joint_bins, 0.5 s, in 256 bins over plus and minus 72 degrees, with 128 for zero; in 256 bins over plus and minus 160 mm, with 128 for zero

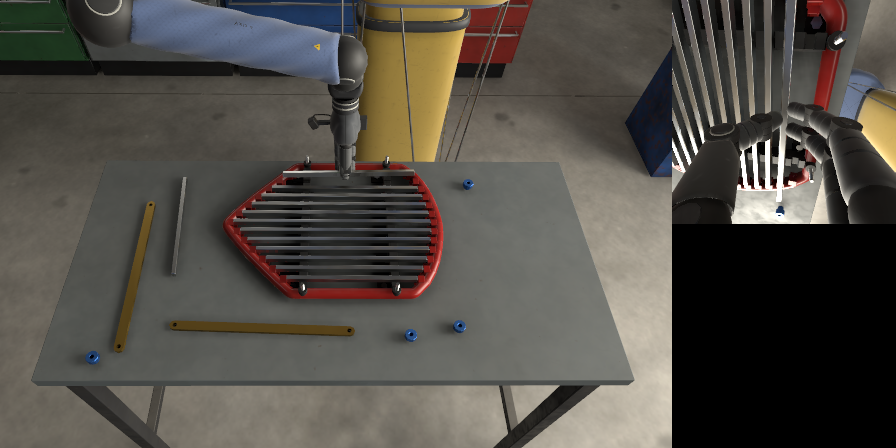R joints 72 45 -116 138 -70 -46 -2, 399 -203 919, 14 2 -99, -99 0 -14, 4, tips 0 -13 176, 15 13 178, -15 13 178. Torso joints 928. Base. Camera 1266 -232 1881, -59 1 -81, -1 100 1

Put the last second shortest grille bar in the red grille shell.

125 127 128 125 130 126 125 0 128 128 128 128 128 128 128 128 128 128 128 128 128
